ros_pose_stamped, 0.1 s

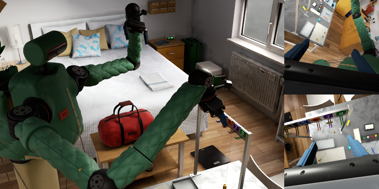R 911 -122 1366, 37 26 -89, 58 -81 0, 78. L 443 342 1527, 33 -74 -59, -71 -60 37, 110. Camera 903 -1162 1996, -25 85 -46, 96 27 -3
right_pose: {position: {x: 0.9112, y: -0.1221, z: 1.3656}, orientation: {x: -0.926, y: -0.298, z: -0.221, w: 0.069}}
right_gripper: {position: 0.0777}
left_pose: {position: {x: 0.4431, y: 0.3415, z: 1.5268}, orientation: {x: 0.838, y: -0.300, z: 0.313, w: 0.331}}
left_gripper: {position: 0.1100}

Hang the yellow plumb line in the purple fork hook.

right_pose: {position: {x: 0.9010, y: -0.1290, z: 1.3761}, orientation: {x: -0.926, y: -0.299, z: -0.219, w: 0.070}}
left_pose: {position: {x: 0.4433, y: 0.3416, z: 1.5267}, orientation: {x: 0.838, y: -0.300, z: 0.313, w: 0.330}}
